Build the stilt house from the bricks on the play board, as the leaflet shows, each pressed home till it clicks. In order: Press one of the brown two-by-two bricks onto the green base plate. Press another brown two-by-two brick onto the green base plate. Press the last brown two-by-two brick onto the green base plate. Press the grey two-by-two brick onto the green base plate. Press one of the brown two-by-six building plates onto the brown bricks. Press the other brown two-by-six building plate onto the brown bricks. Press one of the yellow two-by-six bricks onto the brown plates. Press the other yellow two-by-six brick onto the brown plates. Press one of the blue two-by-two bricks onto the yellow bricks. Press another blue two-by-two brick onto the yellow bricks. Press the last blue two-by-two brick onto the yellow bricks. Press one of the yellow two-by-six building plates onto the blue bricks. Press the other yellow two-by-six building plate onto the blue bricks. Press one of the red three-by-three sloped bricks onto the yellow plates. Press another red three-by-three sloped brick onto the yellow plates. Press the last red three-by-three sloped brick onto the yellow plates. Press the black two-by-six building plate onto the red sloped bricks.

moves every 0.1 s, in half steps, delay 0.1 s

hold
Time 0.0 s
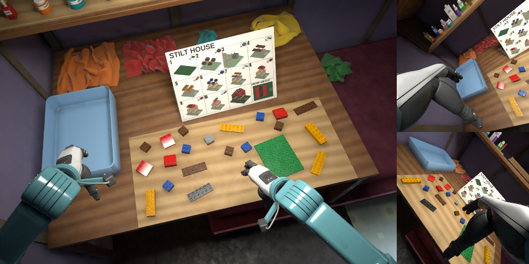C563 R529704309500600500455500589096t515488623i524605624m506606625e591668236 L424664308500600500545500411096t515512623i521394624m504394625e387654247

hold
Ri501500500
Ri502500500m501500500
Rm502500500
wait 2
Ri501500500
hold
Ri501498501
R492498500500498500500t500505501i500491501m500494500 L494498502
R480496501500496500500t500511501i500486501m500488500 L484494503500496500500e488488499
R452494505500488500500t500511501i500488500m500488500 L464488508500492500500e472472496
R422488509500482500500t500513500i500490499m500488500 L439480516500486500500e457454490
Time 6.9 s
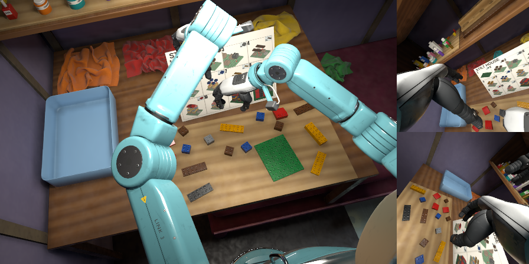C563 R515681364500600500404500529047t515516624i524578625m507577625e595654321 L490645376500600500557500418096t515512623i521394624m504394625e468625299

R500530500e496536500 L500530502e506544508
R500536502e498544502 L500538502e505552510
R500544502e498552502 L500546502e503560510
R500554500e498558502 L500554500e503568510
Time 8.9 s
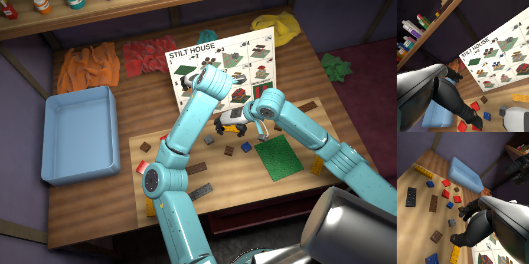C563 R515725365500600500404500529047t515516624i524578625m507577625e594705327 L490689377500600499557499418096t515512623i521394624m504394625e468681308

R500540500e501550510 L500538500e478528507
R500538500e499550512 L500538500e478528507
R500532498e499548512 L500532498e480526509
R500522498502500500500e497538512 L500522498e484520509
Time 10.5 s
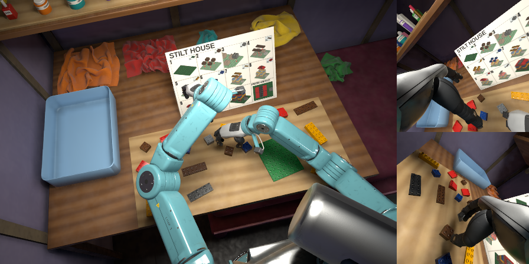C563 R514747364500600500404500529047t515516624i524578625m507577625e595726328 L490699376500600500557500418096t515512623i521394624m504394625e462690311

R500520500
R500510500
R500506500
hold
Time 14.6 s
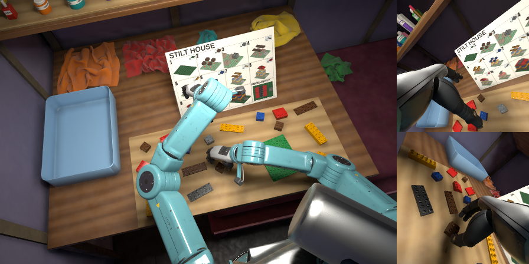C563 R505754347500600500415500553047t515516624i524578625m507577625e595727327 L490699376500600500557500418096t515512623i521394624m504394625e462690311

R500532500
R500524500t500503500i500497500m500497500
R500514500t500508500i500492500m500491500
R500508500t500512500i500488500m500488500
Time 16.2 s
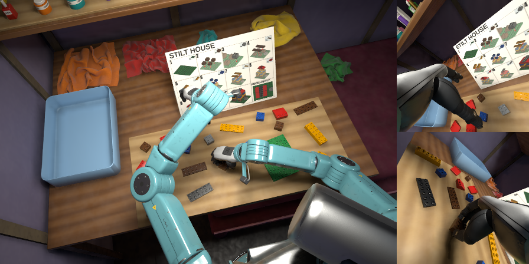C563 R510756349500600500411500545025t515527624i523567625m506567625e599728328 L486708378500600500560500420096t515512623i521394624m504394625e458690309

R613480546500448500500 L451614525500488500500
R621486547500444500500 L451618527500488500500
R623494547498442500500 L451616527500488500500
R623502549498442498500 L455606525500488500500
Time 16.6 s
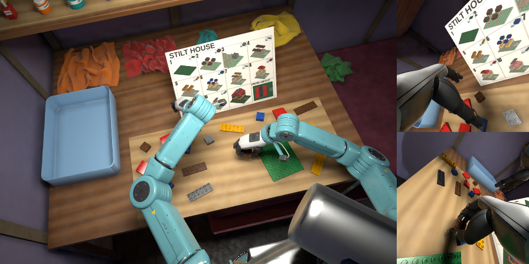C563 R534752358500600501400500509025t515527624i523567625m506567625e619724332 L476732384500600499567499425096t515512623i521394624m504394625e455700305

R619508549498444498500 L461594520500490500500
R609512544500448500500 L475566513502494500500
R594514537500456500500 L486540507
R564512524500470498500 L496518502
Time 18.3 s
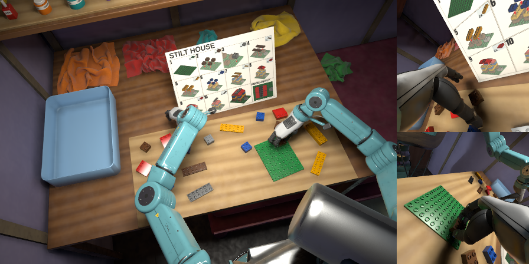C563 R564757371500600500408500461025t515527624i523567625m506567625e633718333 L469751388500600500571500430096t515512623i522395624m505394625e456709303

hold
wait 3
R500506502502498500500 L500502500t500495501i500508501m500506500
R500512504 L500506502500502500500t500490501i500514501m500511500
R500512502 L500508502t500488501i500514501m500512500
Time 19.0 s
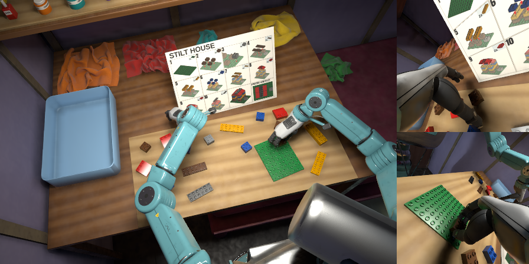C563 R564757371500600500408500460025t515527624i523567625m506567625e633718333 L469751388500600500571500430096t515510624i524399625m506397625e456710303

R498508498 L502506502500504500500t500487500i500511500m500512500
R500504498 L502506502t500488500i500511500m500512500
R502502498 L500506502500502500500t500488500i500511500m500512500
R504502500 L500508502500502500500t500488500i500505500m500512500
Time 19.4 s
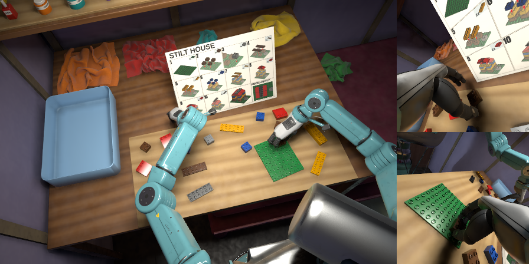C563 R564759371500600501408500460025t515527624i523567625m506567625e632719333 L469753388500600500569500428066t515494624i524415626m506412625e457710303

R504502502 L502510502t500495500i500505500m500505500
R500502504 L502522500500502500500t500497500m500505500
L502532502500502500500i500502500m500501500
R498502500 L500532502t500489499i500505499m500506499
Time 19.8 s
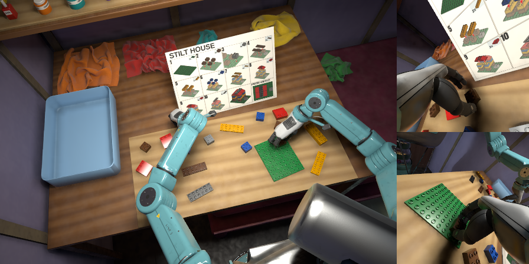C563 R565759371500600500408500460025t515527624i523567625m506567625e632719333 L469756388500600500568500427050t515486624i524421626m506421625e457711303

R498504498 L500524500t500497500i500504500m501504500
R500512498 L500514500t500493500i500509500m501509500
R500520498t503538483i498481494 L500508500t500491500i500511500m500511500
R500526500500498500500 Lt500490500i500511500m500511500
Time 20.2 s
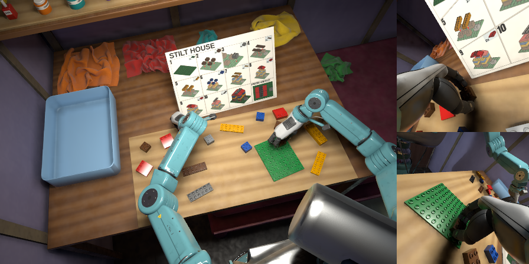C563 R564759371500600501408500460025t515527624i523567625m506567625e632719332 L469761388500600500568500427038t515480624i524428626m507428625e458713302

R500528500 Lt500491500i500506500m500505500
Rt505538483 Lt500494499i499503499m500503499
Lt502478493i498510496m499509495
Lt504465485i497517493m499516492
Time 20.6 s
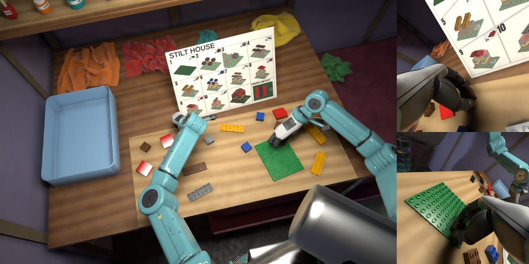C563 R564760371499600501409500459025t515526624i524567625m506566624e632719332 L469761388500600500568500427028t515476625i524433626m507433626e458714302

R500526498 Li498517494
Lt504464485i498518494m499517493
Lt504464484i498519493
L498500504m499518492
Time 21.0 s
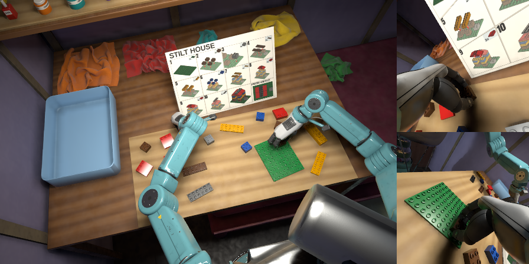C563 R564760371499600501409500459025t516526624i524566625m506566624e632719332 L469761388500600500568500427025t516474624i523433625m506434625e458714302

Lt503466486i498518494m499517493
L498502504t503468487m500516493
Lt503469488i498517495m499515494
Lt502470489i498516495
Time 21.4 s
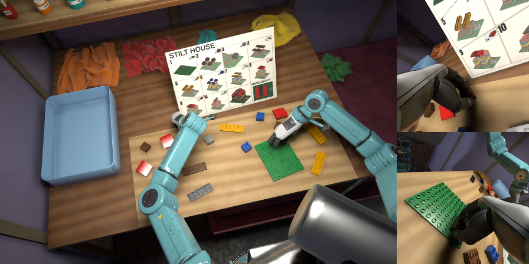C563 R564760371499600501409500459025t516526624i524566625m506566624e632719332 L469761389500600500568500427025t516474624i524433625m506433625e458714302

Lt502472489i498515495m499514494
R500520498t504536484i497482494m500483493 L500496502t503466486i498519494m500517493
R500508498t504535486i498483495m500484494 L502486502t503464485i498520493m500518492
R500502498t501519495i499491498m500492497 L518474497500504500500
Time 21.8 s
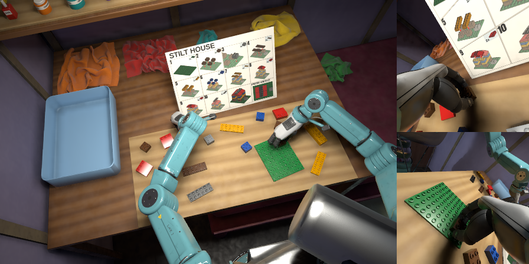C563 R564760371500600501409500459025t515526624i523566625m507566624e632719332 L469760389500600500568500427025t515474624i524433625m507433625e458714302

R500502498t500501500i501500500m499500500 L545466487500506500500t504464484
R500500498t500499500i500501500m499500500 L575466480500510500500i497519493
Rt500499500i500502500m499501500 L599474472500514500500e517498511
R500496500t500499500i500502500m500502500 L610486468498516500500e525502515
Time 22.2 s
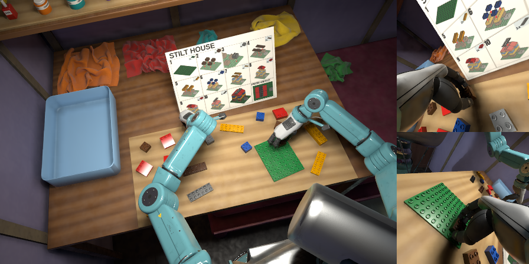C563 R564759371500600501409500459029t515524624i524568625m506567625e632719332 L481753386500600500564500423025t515474624i524434625m507433625e458713303

R500484500t500498500i500502500m500503500 L616494467498516500500e535506516
R500470506500506500500t500491500i500508500m500510500 L618498467498516500500
R503460514500516500500i500509500 L618500467500516500500
R504464528500532500500t500494500i500506500m500506500 L618502467500516498500
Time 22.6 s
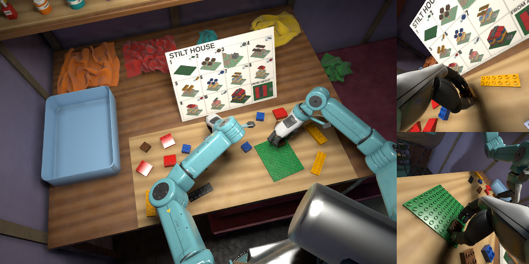C563 R564755372500600501407501462040t515519624i524573625m506574625e632718333 L505752378500600500554500416025t515474624i524434625m507433625e465714306

R502478542500550502500 L618502465498516498500
R503488552500562502500e520492497 L616500465498516500500e563502520
R505492554500564500500 L616500467500516500500e567500518
R505492552500560500500 L608506470500514500500e567502514
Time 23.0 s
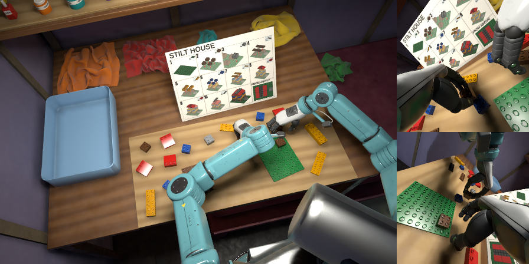C563 R565750381500600500400500499047t515515624i524577625m506577625e636716333 L530752371500600500544500410025t515474624i524434625m507433625e478716310

R503494546500554500500 L593516473498512498500
R502498534502540502500 L567518480500510498500
R501504518502524500500 L539518490500506500500
R500508508 L516514497
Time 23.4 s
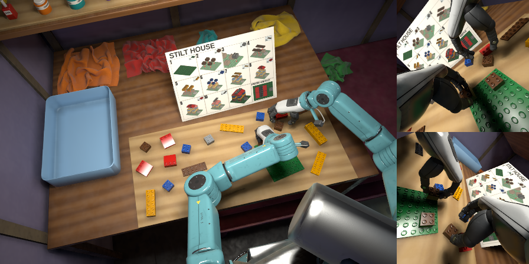C563 R566749389500600500406500533047t515515624i524577625m506577625e637715333 L548755366500600499536499407025t515474624i524434625m507433625e490717312

R500508502 L504510500
R500506500500500500500
L500504498
R500502500
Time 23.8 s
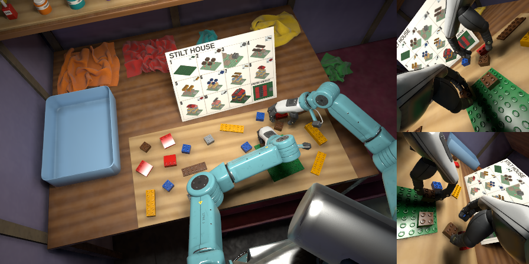C563 R566751390500600500406500535047t515515624i524577625m506577625e637716333 L549756366500600499536499407025t515474624i524434625m507433625e492718312

hold
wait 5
L500500498
hold
hold
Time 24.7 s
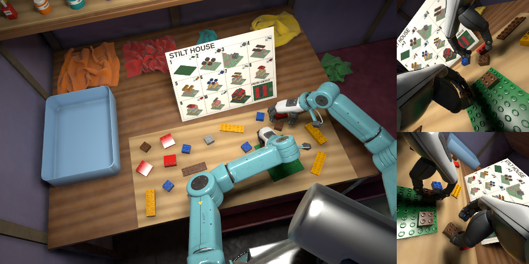C563 R566751390500600500406500535047t515515624i524577625m506577625e637716333 L549757366500600499536499407025t515474624i524434625m507433625e492718311

hold
R498512502500504500500 L504506500500498500500
R498524502500508500500 L504510500502494500500e504494504
R500534502500508500500 L502510500e500488506
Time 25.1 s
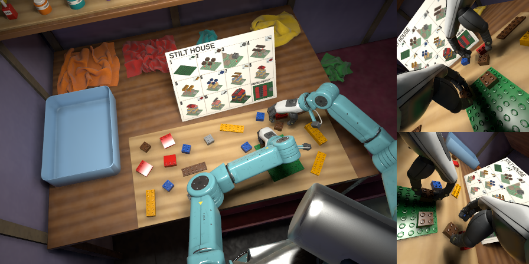C563 R565752390500600500407500537047t515515624i524577625m506577625e637716333 L550758365500600499537499407025t515474624i524434625m507433625e493719311

R500536502 L498506502e496488504
R498532500 L498504500e496494502
R500526500t500504500i500497500m500498500 L498502498
R500516500t500509500i500492500m500492500 L502502496
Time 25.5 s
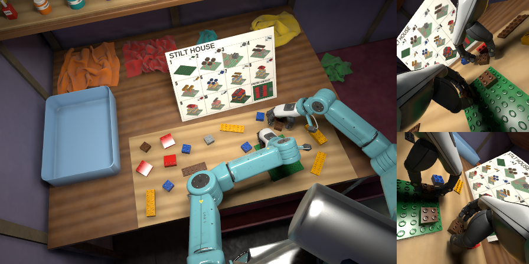C563 R565759390500600500408500539047t515515624i524577625m506577625e636719331 L550759366500600500539500408025t515474624i524434625m507433625e492717312

R500508500t500513500i500488500m500489500 Le500490504
Rt500511500i500488500m500489500 L504500500
Rt500503500i499498500m500499500 Le500486506
Rt501517495i498493498m500494497 L500502502
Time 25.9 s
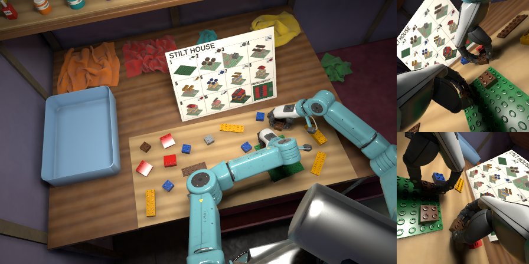C563 R565761390500600500408500540028t515524625i525567626m506568625e636720331 L550759365500600500539500408025t515474624i524434625m507433625e492715313

Rt503532488i497487495m500488494 L498504500
Rt504538483i498481493m499483492 L498510500
Rt504535484i498481493 L498518500t505464485
Rt504536484i498478493m499480493 L498524500
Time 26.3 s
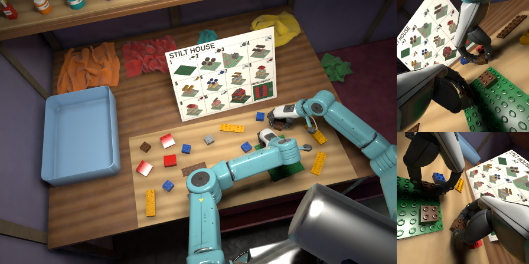C563 R566761390500600500408500539025t515528624i524568625m506568624e636720331 L550759365500600500538500408025t515474624i524434625m507434625e492714313

L498526500
L498526500
Rt504535484i497480493m500482492
Rt504533487i497482494m500484493
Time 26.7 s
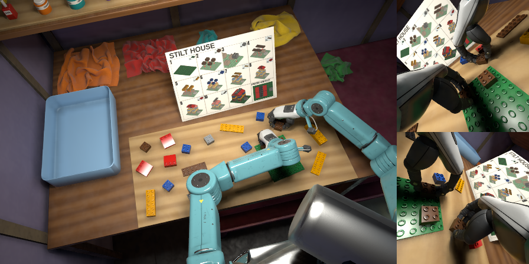C563 R565761390500600500408500540025t515527624i525567625m506567625e636720331 L550760365500600501538501408025t515474624i524434625m507434624e492715313

Rt503530489i497484495m500485494
Rt503528490i497485495m499486494
Rt503527490
Rt503526491i498486496m499487495
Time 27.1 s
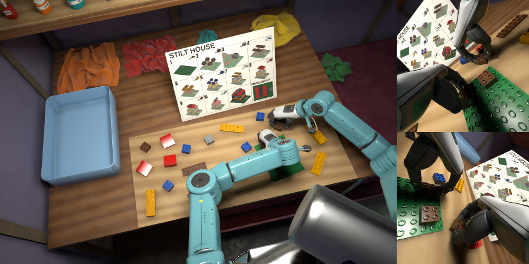C563 R565761390500600500408500539026t515527624i524567625m507567625e636720331 L550760365501600501538501408025t515474624i524434625m507434624e492715313

R500502506
Rt502527491
Rt502528490i498485495
hold
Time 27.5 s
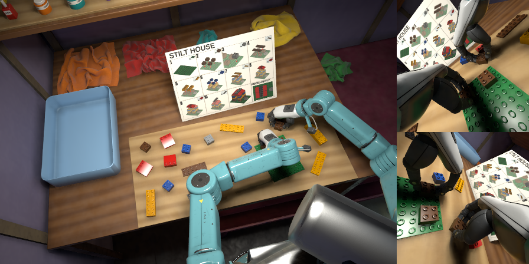C563 R566761390500600500408500540026t516526624i524567625m506567625e636720331 L550760365501600501538501408025t515474624i524434625m507434624e492715313

hold
Rt503529489m499486494 L498514500t504465486i498517495m499516494
Rt503530489i498484495 L498504500t503474491i498512496m499512496
L498502500t501491498i499504499m500504499
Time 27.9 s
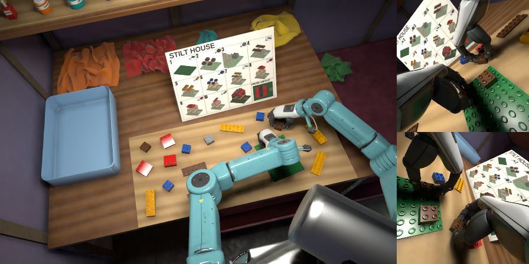C563 R565761391500600500408500539026t515527624i523567625m506567625e636720331 L550760365500600500538500408025t515474624i524434625m507434624e492715313

Rt503531488 L500500500t500501500i499500500m500500499
Lt500501500i500499500m500499500
L500498500t500501500i500499500m500499500
L500488500t500501500i500498500m500498500
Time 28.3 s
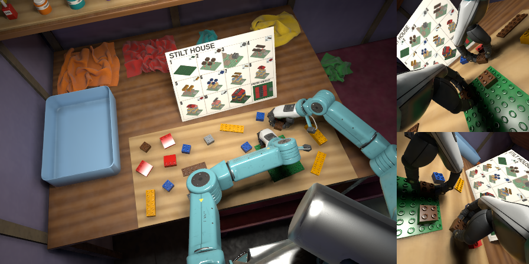C563 R566761391500600500408500539026t515527624i523567625m506567625e636720331 L550760365500600500539500408030t515477624i523432625m507432624e492715313

R498498500t503534486i498482494m500484493 L496476500t500506500i500494500m500494500
R498490500t504537484i498481493m500482492 L478466501500498500500t500510500i500490500m500489500
R500476496500502500500t504538483i498480493 L454462503500494500500t500508500m499492500e460480504
R503458484500510500500 L420474505500492500500t500503500i500495500e434484498
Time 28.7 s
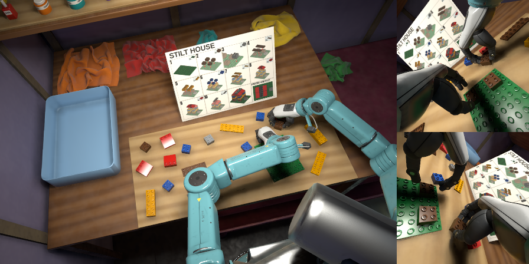C563 R565759391500600500408500540025t515527624i524567625m507567625e636720331 L547754365500600500539500408044t515483624i523425625m507424625e490713313

R506450472500520500500m498482492 L396488506498490500500m499499500e415494485
R507462455500530500500 L382496507498490500500e410498475
R509484441500538500500 L380498507500490500500e412496469
R510496435500542500500 L380498507500488500500e414494467
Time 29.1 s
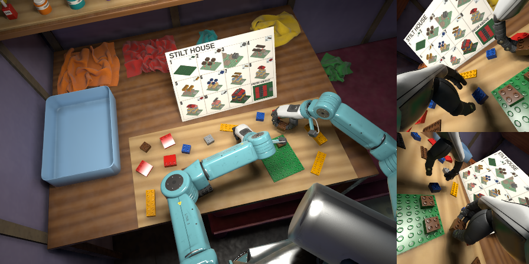C563 R567751383500600501416500555025t515527624i524567625m506567625e642718329 L525751367500600500546500411048t515485624i523422625m506422625e474711311

R510498433500544500500 L380498507500488500500
R510500429498546500500 L380498507500488500500
R510504425498546500500 L380498507498488502500
R510514427498546500500 L380498507498490500500e437484456
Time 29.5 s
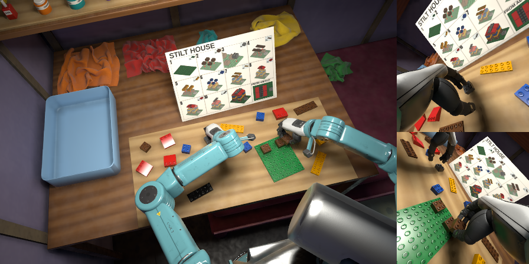C563 R569750368500600501438500579025t515527624i524567625m506567625e649722324 L499750368500600500553500415047t515485624i523422625m506422625e456710303

R508524435498542500500 L380498507500490500500e441482455
R505526456500528500500 L380496507502488500500e447484455
R503524478500514500500 L380498507500488500500e456486459
R502516494 L380498507500488502500e460486460
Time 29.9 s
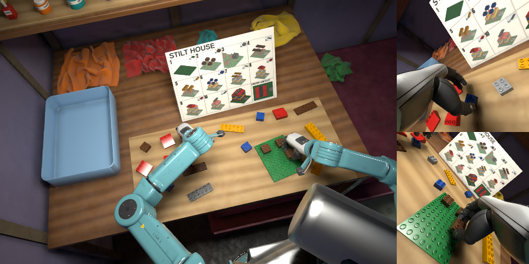C563 R571755357500600501460499592025t515527624i524567625m505567625e649727319 L473750370501600500560500420047t515485624i523422625m506422625e444707293

R500510500 L380498507500488502500e466486464
L382496507500490500500
R500502500 L384496507500490500500
L396500506500490500500
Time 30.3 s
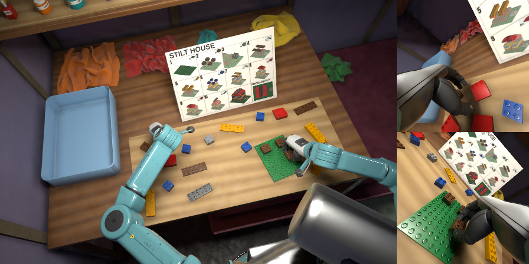C563 R571757357500600501461499592025t515527624i524567625m505567625e649729318 L448749371500600500566499425047t515485624i523422625m506422625e436704285

L414502505502492502500
L446504503502494502500
L472506502
L492508500
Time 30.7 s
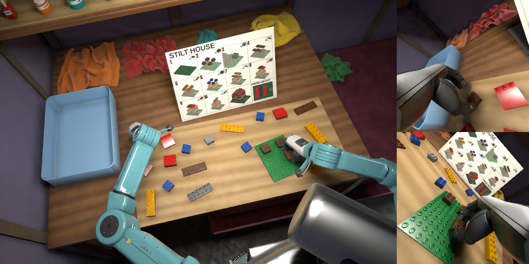C563 R571757357500600501461499592025t515527624i524567625m505567625e649729318 L432750372500600500570500429047t515485624i523422625m506422625e434703282

L498506500500500500500
hold
L502502500
hold
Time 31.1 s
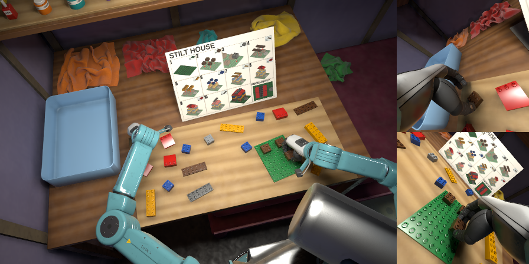C563 R571757357500600501461499592025t515527624i524567625m505567625e649729318 L432751372500600500570500429047t515485624i523422625m506422625e434703282

hold
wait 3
R500500498
R500500496
hold
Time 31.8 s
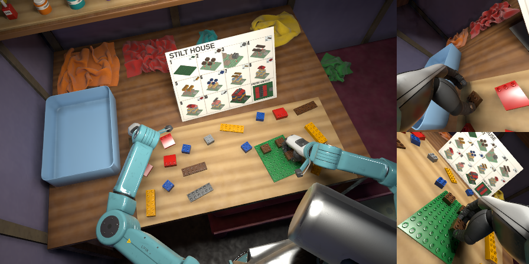C563 R571757356500600501461499592025t515527624i524567625m505567625e649729318 L432751372500600500570500429047t515485624i523422625m506422625e434703282

R500500500
hold
R500500500500502500500 L500502500500498500500
R498506498 L498508500500490500500
R496510498500502500500 L498514500500484500500
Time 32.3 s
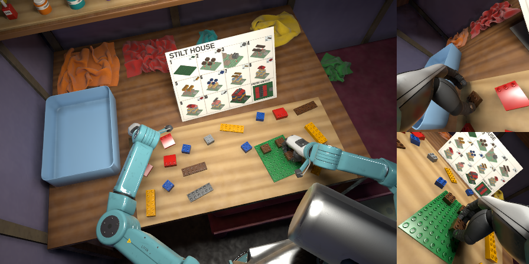C563 R571757356500600501462499592025t515527624i524567625m505567625e649729318 L432751372500600500571500430047t515485624i523422625m506422625e434703282

R496510500 L498514498500480500500
R498508502 L498514498500480500500
R498504500 L498522498500484500500e509504510
R498502498 L498532500500490500500e506506508
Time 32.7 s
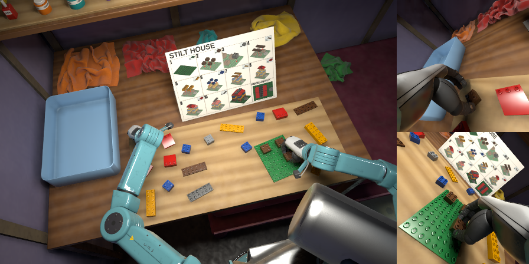C563 R570759356500600501463499593025t515527624i524567625m505567625e649730318 L431754372500600500580500440047t515485624i523422625m506422625e436705284

R500502498 L498532500
R502502498 L500526500t500497500i500502500m500502500
L500514500t500492500i500508500m500507500
R504502502 L502506500t500488500i500511500m500511500
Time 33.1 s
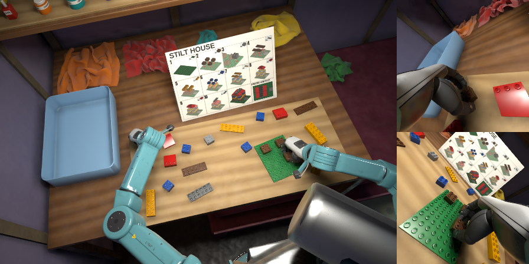C563 R570759356500600501463499593025t515527624i524567625m505567625e649730318 L431760372500600500582500443045t515483624i523423625m506423625e437707285

R502502502 L500502500t500489500i500511500m500511500
R500504500 Lt500496500i500504500m500504500
R498510500 Lt501491498i500504499m500503499
R498518500 Lt502476492i499510497m500509496
